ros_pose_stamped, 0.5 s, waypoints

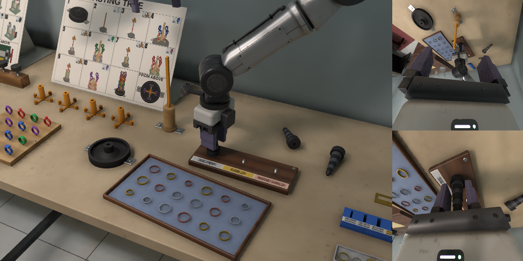R 131 -190 61, 0 0 -100, 95 -30 0, 31. L 279 13 319, -20 -18 -96, 67 -74 0, 94. Base. Camera -669 -430 670, 77 27 -57, 34 -94 0
right_pose: {position: {x: 0.1312, y: -0.1904, z: 0.0608}, orientation: {x: 0.807, y: 0.591, z: 0.002, w: 0.001}}
right_gripper: {position: 0.0315}
left_pose: {position: {x: 0.2788, y: 0.0134, z: 0.3193}, orientation: {x: 0.924, y: 0.357, z: -0.127, w: 0.049}}
left_gripper: {position: 0.0940}
base: {forward: 0.0000, left: 0.0000, turn_left: 0.000}

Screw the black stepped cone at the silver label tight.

right_pose: {position: {x: 0.1310, y: -0.1902, z: 0.0604}, orientation: {x: 0.808, y: 0.589, z: 0.001, w: 0.001}}
right_gripper: {position: 0.0000}
left_pose: {position: {x: 0.2787, y: 0.0139, z: 0.3192}, orientation: {x: 0.924, y: 0.357, z: -0.127, w: 0.049}}
base: {forward: -0.0001, left: 0.0001, turn_left: 0.000}
